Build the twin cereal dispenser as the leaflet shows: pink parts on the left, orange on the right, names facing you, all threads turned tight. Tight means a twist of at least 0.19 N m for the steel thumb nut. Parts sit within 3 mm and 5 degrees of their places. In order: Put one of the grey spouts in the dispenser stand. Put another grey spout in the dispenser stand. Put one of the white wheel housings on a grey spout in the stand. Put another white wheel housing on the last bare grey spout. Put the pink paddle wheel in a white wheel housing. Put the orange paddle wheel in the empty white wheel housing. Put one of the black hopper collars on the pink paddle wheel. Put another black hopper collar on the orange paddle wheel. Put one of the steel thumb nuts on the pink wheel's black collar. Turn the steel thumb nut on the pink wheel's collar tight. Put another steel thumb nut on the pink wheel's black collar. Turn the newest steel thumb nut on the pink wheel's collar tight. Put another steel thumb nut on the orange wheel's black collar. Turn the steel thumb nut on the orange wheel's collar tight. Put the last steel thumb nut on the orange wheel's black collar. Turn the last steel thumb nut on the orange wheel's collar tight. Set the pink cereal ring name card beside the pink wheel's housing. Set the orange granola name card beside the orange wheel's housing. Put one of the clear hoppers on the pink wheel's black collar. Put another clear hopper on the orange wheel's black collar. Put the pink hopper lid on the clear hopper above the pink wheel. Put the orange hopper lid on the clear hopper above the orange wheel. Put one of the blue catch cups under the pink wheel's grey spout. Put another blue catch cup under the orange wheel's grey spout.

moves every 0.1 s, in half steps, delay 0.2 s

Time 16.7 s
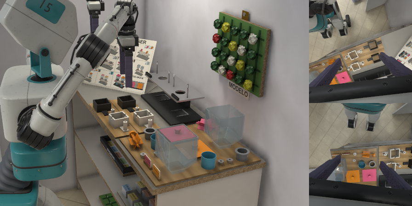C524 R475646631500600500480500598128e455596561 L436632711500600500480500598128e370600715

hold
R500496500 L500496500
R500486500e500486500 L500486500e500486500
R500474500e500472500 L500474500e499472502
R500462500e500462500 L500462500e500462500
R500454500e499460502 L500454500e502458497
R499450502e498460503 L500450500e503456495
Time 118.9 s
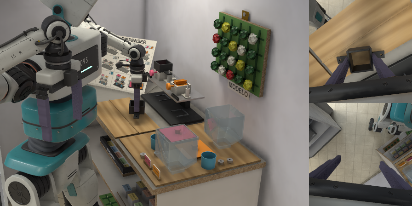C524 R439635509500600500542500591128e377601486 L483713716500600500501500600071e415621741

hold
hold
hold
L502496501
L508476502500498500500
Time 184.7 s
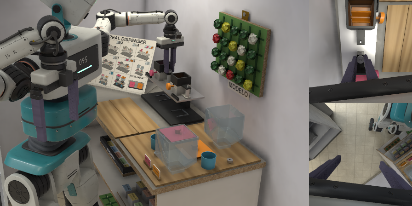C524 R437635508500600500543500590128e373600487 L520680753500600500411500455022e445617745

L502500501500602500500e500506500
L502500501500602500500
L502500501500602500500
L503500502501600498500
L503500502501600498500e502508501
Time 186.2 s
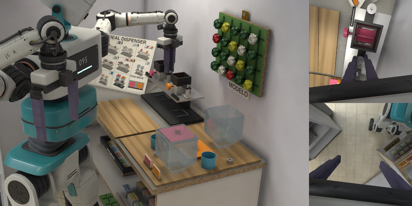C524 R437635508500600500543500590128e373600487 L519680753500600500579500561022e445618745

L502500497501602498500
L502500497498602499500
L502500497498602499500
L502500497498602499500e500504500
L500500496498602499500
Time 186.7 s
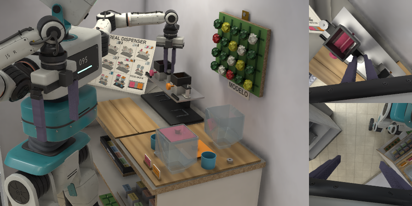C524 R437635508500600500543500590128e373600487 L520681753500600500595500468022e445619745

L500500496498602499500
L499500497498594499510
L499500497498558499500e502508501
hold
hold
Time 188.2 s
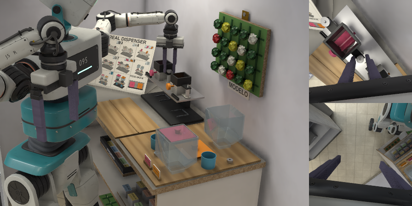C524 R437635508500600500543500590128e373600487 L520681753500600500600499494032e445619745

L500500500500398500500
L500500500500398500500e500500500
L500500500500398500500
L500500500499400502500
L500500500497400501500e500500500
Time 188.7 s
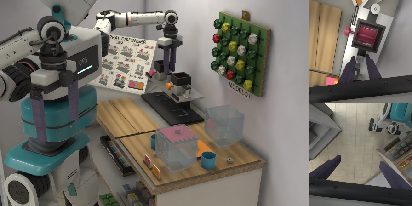C524 R437635508500600500543500590128e373600487 L520681753501600500560500580032e445619745

L500500500500398500500
L499500502500398500500
L500500500500398500500e500500500
L500500500500398500500
L500500500500400500500
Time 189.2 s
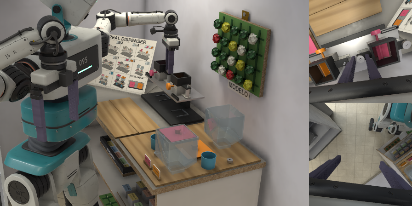C524 R437635508500600500543500590128e373600487 L520681753500600500467500594032e445618745

L500500500497400501500e500500500
L500500500498398499500
L500500500500398500500
L498500499499398502500e500502500
L501500498500398500500
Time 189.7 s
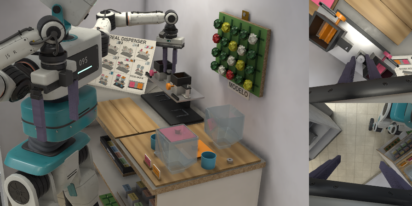C524 R437635508500600500543500590128e373600487 L520681753500600500403500525032e445617745

L500500500500400500500
L497500501500400500500
L500500500500398500500e496500500
L501500498500406500500
L501500498498442499500
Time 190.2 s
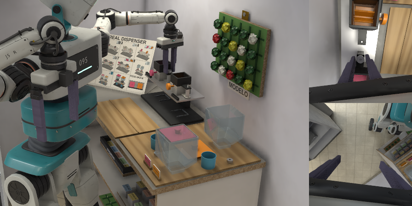C524 R437635508500600500543500590128e373600487 L520681753500600500425500434032e445617745

L500500500
L499500502500498500500
L500500500500500500468
hold
hold
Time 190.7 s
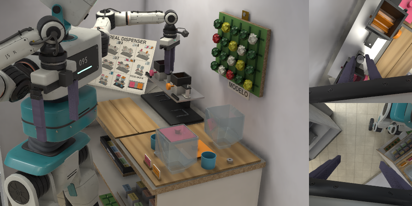C524 R437635508500600500543500590128e373600487 L520681753500600499454500411032e445617745

hold
hold
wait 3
L500500500500544500500
L500500500500588500500e502506501
L500500500500600500500
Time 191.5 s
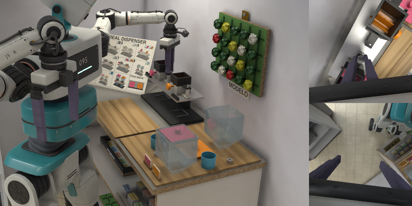C524 R437635508500600500543500590128e373600487 L520681753501600499449500414022e445617745

L500500500500600500500
L500500500501602498500e500504500
L502500501501602498500
L502500501501602498500
L502500501501602498500
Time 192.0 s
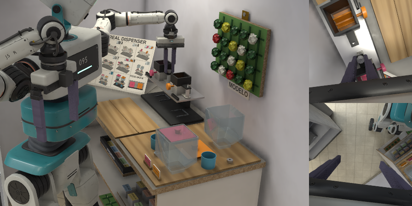C524 R437635508500600500543500590128e373600487 L520681753500600499400500493022e445617745

L502500501501602498500e502508501
L502500501501600498500
L503500502501600498500
L504500500501602498500
L504500500501602498500
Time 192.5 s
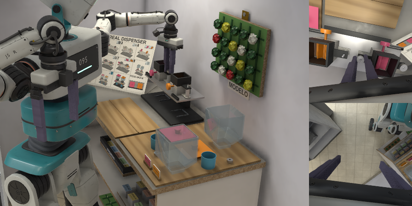C524 R437635508500600500543500590128e373600487 L519681753500600499439500579022e445618745

L504500500499602497500e502508501
L504500500499602497500
L503500499499602497500
L504500498499602497500
L504500498501602498500e500504500
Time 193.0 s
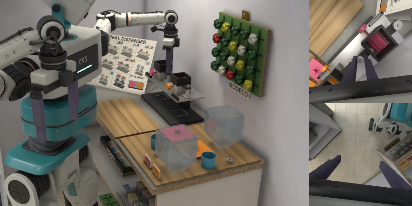C524 R437635508500600500543500590128e373599487 L519681753500600500532500595022e445619745

L504500498501602498500
L504500498499602497500
L504500498499602497500
L502500497498602499500e500504500
L502500497498602499500
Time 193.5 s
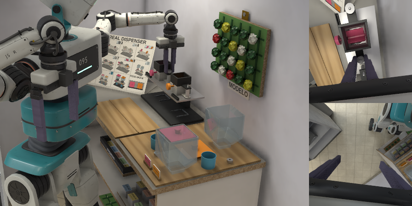C524 R437635508500600500543500590128e373600487 L520681753500600500597500526022e445619745

L502500497498602499500
L502500497498602499500e497508501
L502500497498602499500
L500500496498602499500
L499500497498594499510
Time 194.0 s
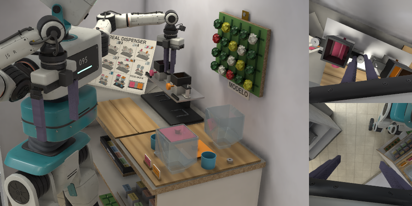C524 R437635508500600500543500590128e373600487 L520681753500600500575500434022e445620745

L499500497498558499500
hold
hold
L501500498500500500500
L500500500
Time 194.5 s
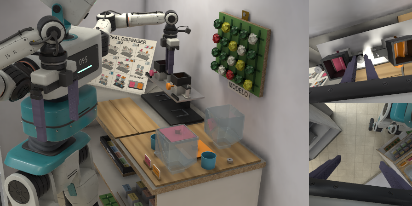C524 R437635508500600500543500590128e373600487 L520681753500600500530500404032e445619745

L500500500500492500500
L500500500498456499500
L500500500500418500500e500502500
L500500500500402500500
L500500500500400500500
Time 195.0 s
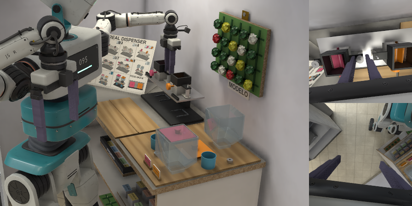C524 R437635508500600500543500590128e373600487 L520681752500600499551499414032e445619745

L500500500500398500500e500500500
L500500500500398500500
L500500500500398500500
L500500500499398502500e500500500
L500500500499398502500
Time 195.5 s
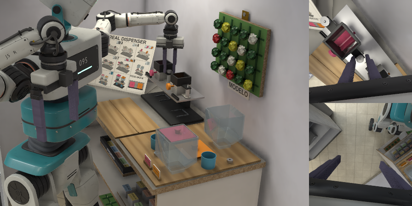C524 R437635508500600500543500590128e373600487 L520681752500600500600500494032e445619745

L502502501500400500500
L502500501500400500500e500502500
L499498502500398500500
L500500500500398500500
L500500500500398500500e500500500
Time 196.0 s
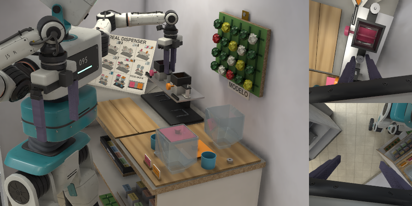C524 R437635508500600500543500590128e373600487 L520681753500600500560500580032e445619745

L500500500499398502500
L500500500497400501500
L500500500500400500500e496498500
L499500502500398500500
L500500500500398500500
